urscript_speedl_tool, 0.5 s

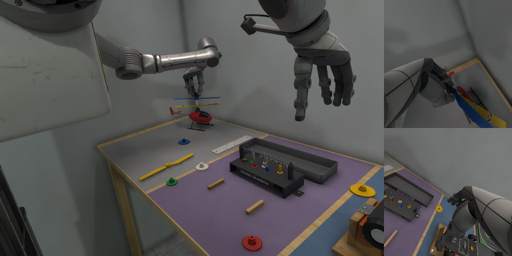R 227 151 464, 0 100 0, 83 0 56, 104, tips 9 -10 133, 25 112 135, 7 113 135, -11 113 131. L -10 246 1171, 0 100 0, 75 1 -66, 16, tips 15 -31 134, 25 -63 135, 6 -64 134, -11 -46 60. Base. Camera 424, -4 34 94, 99 12 0

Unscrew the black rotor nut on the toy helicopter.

speedl(in_tool([0.000, -0.001, 0.000, 0.00, 0.00, 0.00]), a=5) # right
rq_move(0) # right
set_thumb([0.000, 0.000, 0.000]) # right
set_index([0.000, 0.000, 0.000]) # right
set_middle([0.000, 0.000, 0.000]) # right
set_ring([0.000, 0.000, 0.000]) # right
speedl(in_tool([-0.001, -0.001, 0.001, 0.00, -0.01, 1.87]), a=5) # left
rq_move(196) # left
set_thumb([-0.001, -0.001, 0.000]) # left
set_index([0.000, -0.012, 0.000]) # left
set_middle([0.000, -0.010, 0.002]) # left
set_ring([0.000, 0.007, 0.015]) # left
set_base([0.000, 0.000, 0.000])
